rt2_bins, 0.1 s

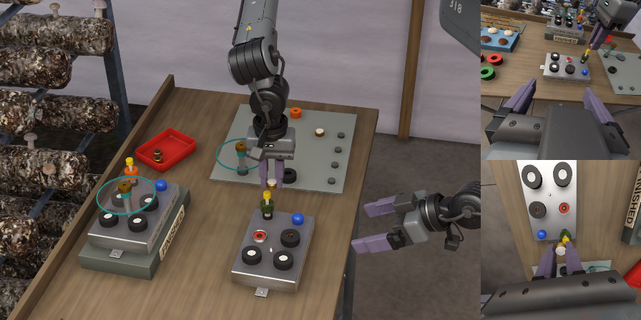R 381 -212 142, 0 1 -100, 88 -47 0, 21. L 278 11 162, 66 -56 -50, -64 -77 0, 94. Base. Camera 798 893 1111, -24 -75 -61, -94 33 -5

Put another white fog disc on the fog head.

0 137 138 122 128 128 133 255 128 128 128 128 128 128 0 128 128 128
